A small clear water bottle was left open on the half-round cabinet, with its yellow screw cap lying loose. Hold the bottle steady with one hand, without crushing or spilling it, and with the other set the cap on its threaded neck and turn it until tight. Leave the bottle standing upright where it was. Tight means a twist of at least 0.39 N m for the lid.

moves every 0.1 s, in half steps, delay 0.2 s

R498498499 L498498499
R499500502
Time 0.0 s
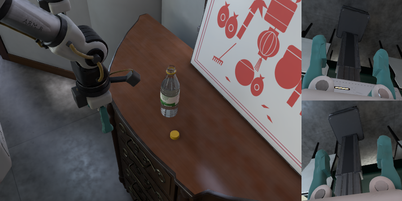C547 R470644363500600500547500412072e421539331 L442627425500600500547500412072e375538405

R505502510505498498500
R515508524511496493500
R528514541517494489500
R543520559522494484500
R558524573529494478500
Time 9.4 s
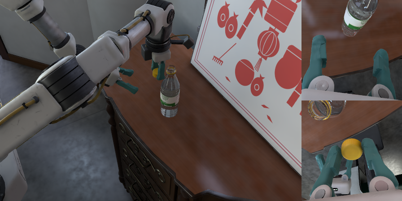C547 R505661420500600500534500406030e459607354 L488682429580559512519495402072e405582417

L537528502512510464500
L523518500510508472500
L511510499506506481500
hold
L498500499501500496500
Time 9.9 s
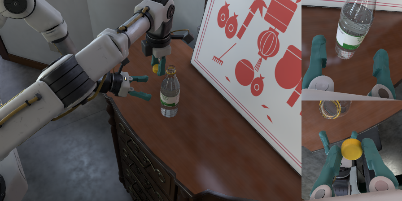C547 R505660422500600500537500407030e457610358 L498689430594534510511499401072e417599422

hold
hold
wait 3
L498496499
hold
hold
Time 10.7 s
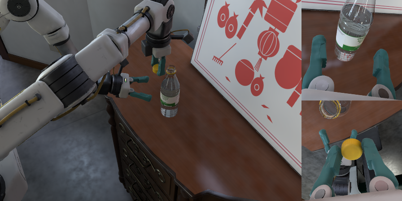C547 R505660422500600500537500407030e457610358 L498689430595529509510500400072e418602423

hold
L518502498
L536508500
L552514501
L558516503
L556516502
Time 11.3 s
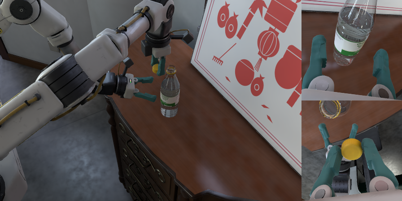C547 R505660422500600500537500407030e457610358 L502690430595529509510500400072e419604422

L548512502
L534508501
L521504501
L508502501
hold
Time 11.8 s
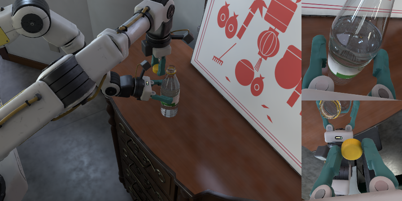C547 R505660422500600500537500407030e457610358 L516694431595529509510500400072e423613421

hold
hold
hold
L498498499500500500482
hold
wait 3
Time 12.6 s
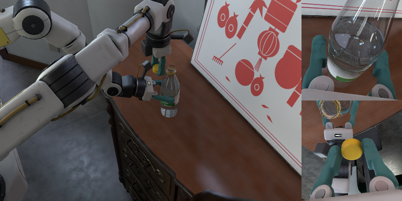C547 R505660422500600500537500407030e457610358 L517695431595529509510500400066e424614421

hold
L496494494
L491486490
L479482480500500500494
L466482469
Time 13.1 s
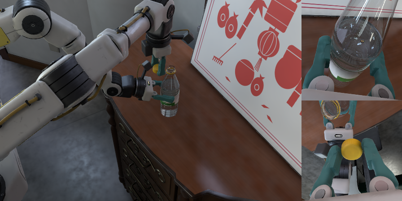C547 R505660422500600500537500407030e457610358 L517694431595530509510500400058e424614421

L460488461
L462498462
L472506469
L483512482
L491508490
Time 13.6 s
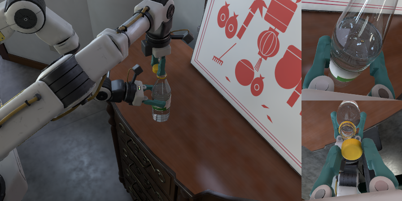C547 R505660422500600500537500407030e457609358 L509693423595530510510500400058e422607419

L495502496
hold
hold
hold
R501508498
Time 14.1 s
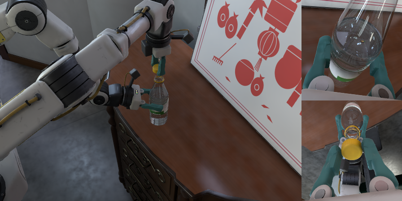C547 R505660422500600500537500407030e457610358 L507695422595529510510500400057e423608418

R505520498
R503524497
R499524497
R497518497
R497514497
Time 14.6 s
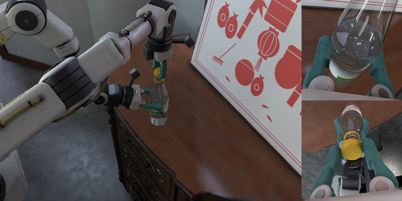C547 R506664422500600500537500407030e458612358 L507695422595529510510500400057e423608418

R497512497
R497510497
R497508497
R497506497500508500500
R496506499500544500500
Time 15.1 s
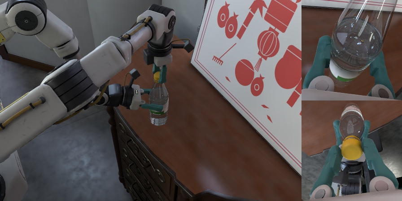C547 R506668422500600500537500407030e459613358 L507695422595529509510500400057e423608418

R498506499500584500500
R498506499500608500500
R498506499500614500500
R498506499500614500500e492498510
R498506499500614500500
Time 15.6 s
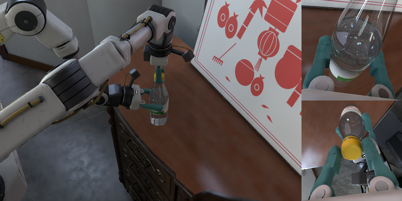C547 R506668422500600500479500402030e458613358 L507695422595529509510500400057e423609418

R498506499500612500500
R498504499500612500500
R498504499500614500500
R497504501500616500500
R496504501501614498500
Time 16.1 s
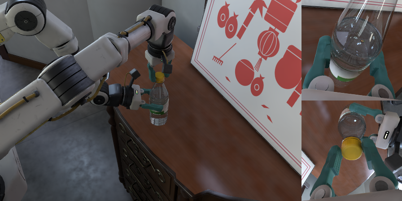C547 R506668421500600500407500465030e457611359 L507695422595530509510500400057e423609418

R496504499501614498500e505504498
R498504499500614500500
R498504499502614501500
R498504499501614498500
R498502499501614498500
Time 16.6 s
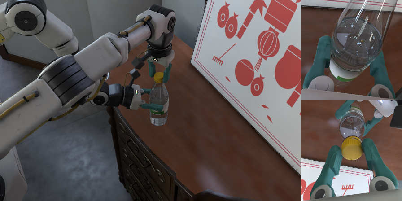C547 R506668422500600500420500560030e457611359 L507695422595530509510500400057e423609418

R498502499500612500500e501508503
R498502499500614500500
R498502499500614500500
R498502499501614498500
R498502499501614498500e505508498
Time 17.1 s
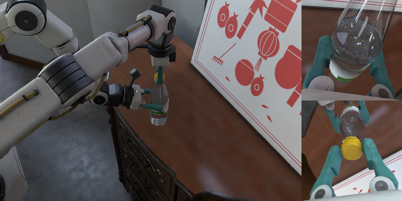C547 R506669422500600500507500600030e457611360 L507695422595530509510500400057e423608418

R498502499501612498500
R499502497502602501500
R499500497502588501500
R498500499501572498500
R496500501500556500500e499508502
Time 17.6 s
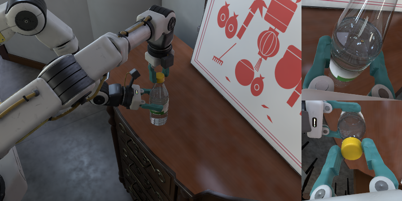C547 R506669422500600500584500553030e457611359 L507695422595530509509500400057e423608418

R496500499500532500500
hold
hold
R496500499500506500500
hold
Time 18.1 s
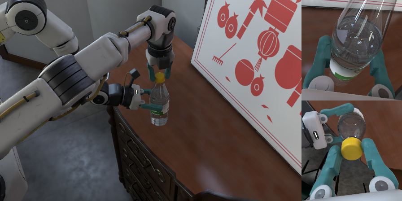C547 R506669422500600500597500526030e457611359 L507695422595529508508500400057e423608418

hold
R496500499500504500540
R496500499500504500540
R496500499500504500540
R496500499500504500540
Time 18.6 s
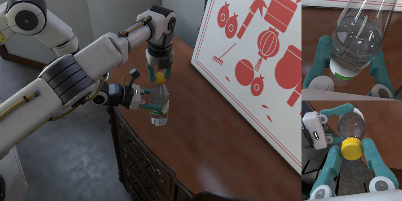C547 R506669422500600500597500525030e457611359 L507695422595529508508500400057e423608418

R496500499500504500540
R496498499502502501528
hold
hold
R495484496
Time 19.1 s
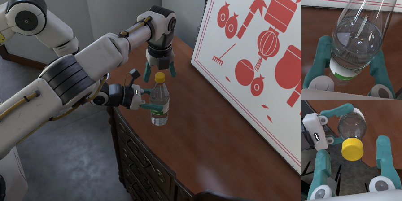C547 R506669422500600500597500524070e457611359 L507695422595530510510500401057e423608418

R495458496
R486434487
R470424471
R453428452 L499494502
R437446436 L504486506
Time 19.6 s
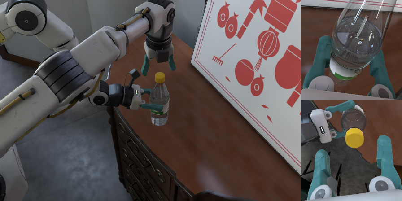C547 R504660421500600500597500524072e456607358 L507695422595529509510500400057e423608418

R437468438 L516480516
R447484450 L528482529
R468494470 L536492538
R485498489497500501500 L533502539
L526506530
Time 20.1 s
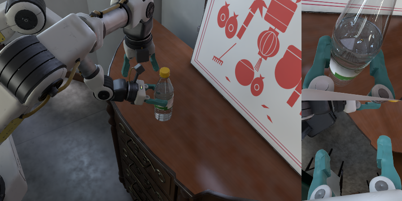C547 R491650407500600501597499524072e451586341 L512692426595530509510500400057e423608419

L511510517
L502506505
hold
hold
L498498499
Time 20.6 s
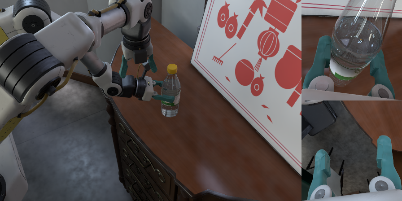C547 R491650407500600500597500524072e450585340 L517695431595530509510500400057e424614421

hold
hold
hold
L498498499500500500515
hold
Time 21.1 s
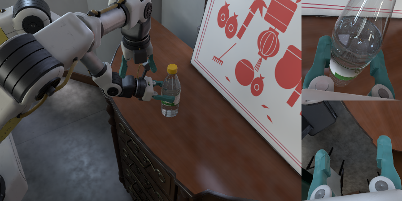C547 R491650407500600500597500524072e450585340 L517695431595529509510500400057e424614421

hold
hold
L496500499
hold
L488496498
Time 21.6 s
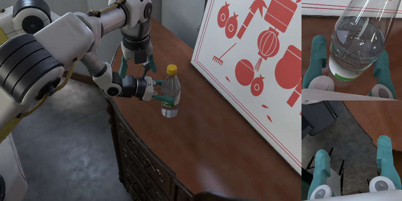C547 R491650407500600500597500524072e450585340 L517695431595529509510500400072e424614421

L472488497
L449480495
L430472493
L418468491
L417466491
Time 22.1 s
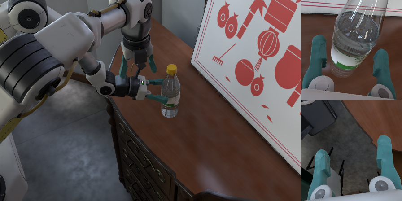C547 R491650407500600500597500524072e450585340 L510692431595530509510500400072e422610422

L429470493
L447476495
L470484496
hold
hold
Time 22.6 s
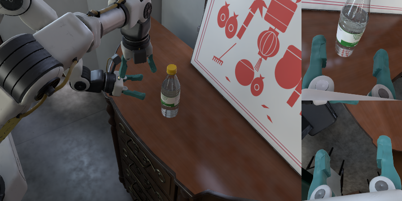C547 R490650407500600500597500524072e450585340 L493685429595530509510500400072e416597422

L498498499
hold
R497498497
hold
hold
hold
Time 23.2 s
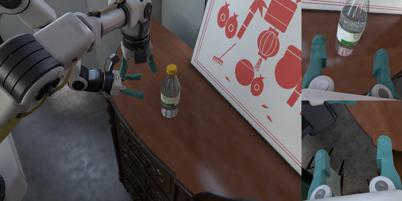C547 R490650407500600500597500524072e450585340 L492685429595530509510500400072e415596422

hold
hold
hold
hold
hold
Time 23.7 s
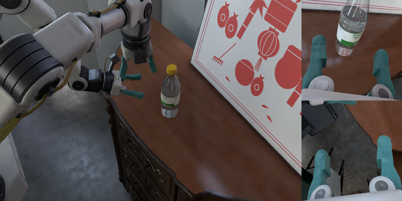C547 R490650407500600500597500524072e450585340 L492685429595529509510500400072e415596422

hold
hold
hold
hold
hold
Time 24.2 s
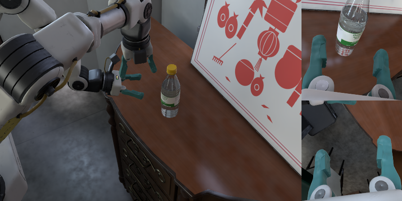C547 R490650407500600500597500524072e450585340 L492685429595529509510500400072e415596422

done
